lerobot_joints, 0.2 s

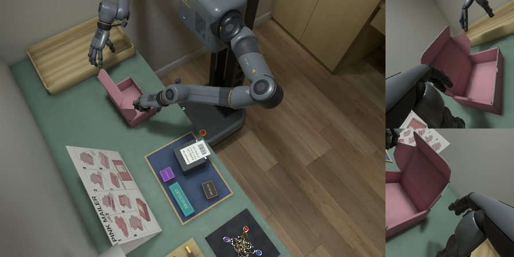R joints 18 92 -41 135 44 -31 46, 502 -220 948, 11 11 -99, 88 45 15, 96, tips 17 -13 122, 29 105 124, 6 107 125, -18 107 121. L joints 60 91 -90 137 26 -21 55, 475 138 937, 14 -12 -98, -70 69 -18, 66, tips 17 -5 123, 27 -87 125, 6 -88 124, -13 -40 66. Torso joints 666. Base. Camera 685 800 2063, -25 -37 -90, -82 57 -1
{"right_j1.pos": 18.2, "right_j2.pos": 92.2, "right_j3.pos": -41.4, "right_j4.pos": 135.0, "right_j5.pos": 44.2, "right_j6.pos": -31.4, "right_j7.pos": 45.9, "right_grip.pos": 100, "right_thumb_x.pos": 16.9, "right_thumb_y.pos": -12.9, "right_thumb_z.pos": 121.7, "right_index_x.pos": 28.9, "right_index_y.pos": 104.8, "right_index_z.pos": 123.9, "right_middle_x.pos": 5.6, "right_middle_y.pos": 106.6, "right_middle_z.pos": 124.7, "right_ring_x.pos": -18.0, "right_ring_y.pos": 106.8, "right_ring_z.pos": 120.9, "left_j1.pos": 59.7, "left_j2.pos": 91.0, "left_j3.pos": -90.2, "left_j4.pos": 136.7, "left_j5.pos": 26.1, "left_j6.pos": -20.6, "left_j7.pos": 55.1, "left_grip.pos": 69, "left_thumb_x.pos": 17.2, "left_thumb_y.pos": -5.2, "left_thumb_z.pos": 123.1, "left_index_x.pos": 27.2, "left_index_y.pos": -87.3, "left_index_z.pos": 125.2, "left_middle_x.pos": 5.6, "left_middle_y.pos": -88.5, "left_middle_z.pos": 124.4, "left_ring_x.pos": -13.1, "left_ring_y.pos": -40.2, "left_ring_z.pos": 66.4, "t1.pos": 665.8, "forward.pos": 0.0, "left.pos": 0.0, "turn_left.pos": 0.0}

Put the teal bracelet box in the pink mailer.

{"right_j1.pos": 16.9, "right_j2.pos": 89.0, "right_j3.pos": -44.4, "right_j4.pos": 138.6, "right_j5.pos": 39.0, "right_j6.pos": -35.5, "right_j7.pos": 44.2, "right_grip.pos": 100, "right_thumb_x.pos": 17.0, "right_thumb_y.pos": -12.5, "right_thumb_z.pos": 122.2, "right_index_x.pos": 28.6, "right_index_y.pos": 105.9, "right_index_z.pos": 123.9, "right_middle_x.pos": 5.6, "right_middle_y.pos": 106.0, "right_middle_z.pos": 124.7, "right_ring_x.pos": -17.6, "right_ring_y.pos": 107.4, "right_ring_z.pos": 121.0, "left_j1.pos": 58.3, "left_j2.pos": 100.0, "left_j3.pos": -89.8, "left_j4.pos": 138.4, "left_j5.pos": 28.4, "left_j6.pos": -16.7, "left_j7.pos": 54.9, "left_grip.pos": 70, "left_thumb_x.pos": 17.2, "left_thumb_y.pos": -4.9, "left_thumb_z.pos": 123.1, "left_index_x.pos": 27.7, "left_index_y.pos": -87.5, "left_index_z.pos": 125.2, "left_middle_x.pos": 5.6, "left_middle_y.pos": -88.5, "left_middle_z.pos": 124.4, "left_ring_x.pos": -13.2, "left_ring_y.pos": -40.2, "left_ring_z.pos": 66.5, "t1.pos": 665.8, "forward.pos": 0.1, "left.pos": 0.0, "turn_left.pos": 0.0}
